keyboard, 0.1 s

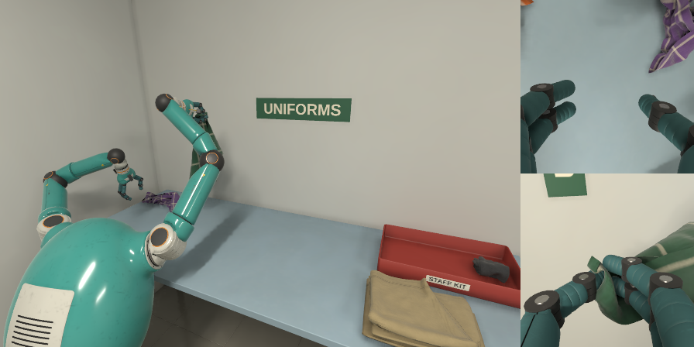R -266 156 1336, 46 31 83, -16 95 -27, 0, tips 0 -8 146, 12 4 148, -12 6 147. L -650 529 1338, 2 91 41, 57 -35 74, 59, tips 0 39 146, 12 -38 147, -12 -38 147. Base. Camera 735, -1 32 95, 100 3 0

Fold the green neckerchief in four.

R> a5 f3 w4 k1 j1 L> d13 s4 i3 e2
